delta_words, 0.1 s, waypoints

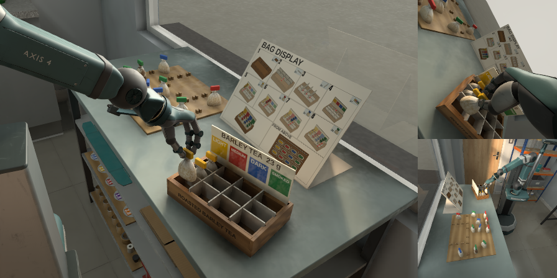R -30 495 658, 22 97 -9, 64 -7 76, 8, tips 16 36 123, 21 60 125, 4 59 125. Base. Camera 642, 3 57 82, 100 -5 0

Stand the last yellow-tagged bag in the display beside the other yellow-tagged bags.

R down 31 away 1 tipaway 0 close 8t500503499i500497499m500498499 B500500500
